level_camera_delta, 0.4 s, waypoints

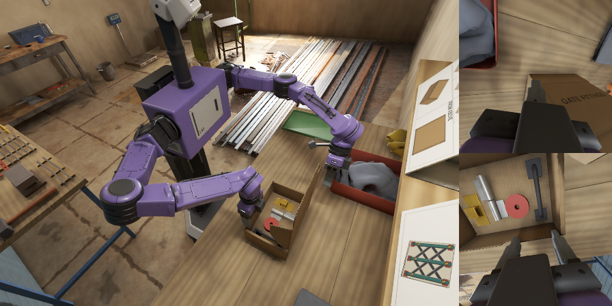R -9 729 391, 1 100 0, -54 0 -84, 65. L 275 675 474, -20 93 -31, -50 -37 -78, 0. Base. Camera 815, -9 71 70, 99 13 0

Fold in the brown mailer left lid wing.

R500508500501500500501 L460500530501500500500 B500500500
